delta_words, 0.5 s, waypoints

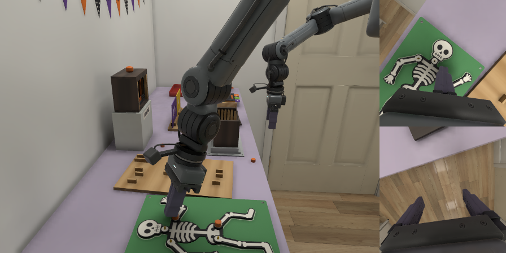R 342 419 1092, -1 100 -1, 18 1 98, 94. L -42 402 501, -29 95 -12, -37 0 93, 0. Base. Camera 441, 0 37 93, 100 1 0

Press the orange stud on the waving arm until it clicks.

R right 3 up 1 away 2 tipaway 0 L right 1 down 3 tipaway 0 B500500500
